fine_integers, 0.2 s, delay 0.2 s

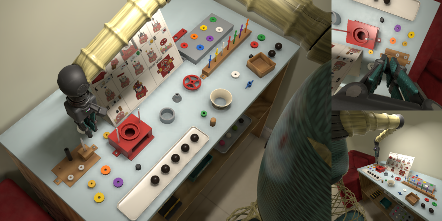R 731 162 1009, 0 1 -100, 9 100 1, 11. Base. Camera 146 552 2062, 33 -46 -83, -81 -58 0
73062,16160,100915,1418,31359,114,1071,0,0,0

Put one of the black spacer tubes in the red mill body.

69031,9912,102566,1418,31462,-3,27,4,0,-1
